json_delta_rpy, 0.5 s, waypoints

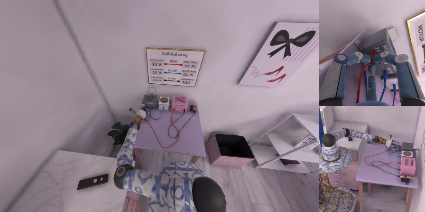R 676 336 40, 97 -8 -23, 5 -87 49, 6, tips 0 -11 133, 9 5 134, -10 5 134. Base. Head 4 46. Camera 21 156 743, 70 4 -72, 6 -100 0

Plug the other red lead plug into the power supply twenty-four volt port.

{"arm": {"position": {"x": -5.1, "y": 0.7, "z": 1.9}, "rotation": {"roll": 0.0, "pitch": 0.1, "yaw": 0.0}, "grip": 0.23, "thumb": {"thumb_x": 0.0, "thumb_y": -12.6, "thumb_z": -0.6}, "index": {"index_x": 12.3, "index_y": 6.8, "index_z": -1.2}, "middle": {"middle_x": -11.0, "middle_y": 6.9, "middle_z": -1.1}}}
